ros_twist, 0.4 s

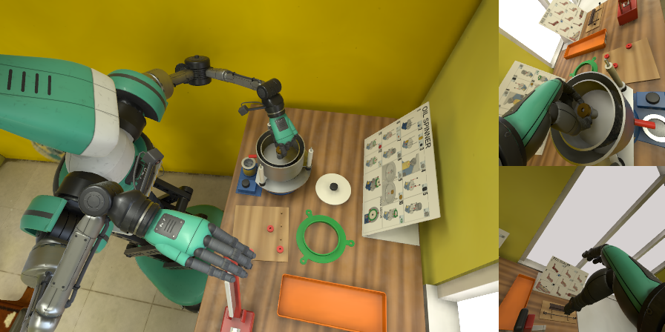R 452 -219 571, 49 -9 -87, 85 -15 50, 96, tips 15 -12 123, 21 106 124, 4 106 125, -13 107 122, -28 104 102. L 476 251 193, 0 0 -100, -60 80 0, 16, tips 16 -26 124, 15 -70 125, 6 -45 63, -10 -43 56, -22 -42 51. Base. Camera 574 -343 1129, -18 47 -86, 97 21 -8

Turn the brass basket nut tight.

right_twist: {linear: {x: 0.000, y: 0.000, z: 0.000}, angular: {x: 0.00, y: 0.00, z: 0.00}}
right_gripper: {position: 0.096}
right_thumb: {thumb_x: 0.000, thumb_y: 0.000, thumb_z: 0.000}
right_index: {index_x: 0.000, index_y: 0.000, index_z: 0.000}
right_middle: {middle_x: 0.000, middle_y: 0.000, middle_z: 0.000}
right_ring: {ring_x: 0.000, ring_y: 0.000, ring_z: 0.000}
right_little: {little_x: 0.000, little_y: 0.000, little_z: 0.000}
left_twist: {linear: {x: 0.030, y: 0.022, z: 0.004}, angular: {x: 0.02, y: 0.01, z: 0.00}}
left_gripper: {position: 0.018}
left_thumb: {thumb_x: -0.003, thumb_y: 0.006, thumb_z: 0.000}
left_index: {index_x: 0.000, index_y: 0.000, index_z: 0.000}
left_middle: {middle_x: 0.000, middle_y: 0.006, middle_z: 0.020}
left_ring: {ring_x: 0.001, ring_y: 0.006, ring_z: 0.020}
left_little: {little_x: 0.001, little_y: 0.004, little_z: 0.014}
cmd_vel: {linear: {x: 0.000, y: 0.000}, angular: {z: 0.000}}
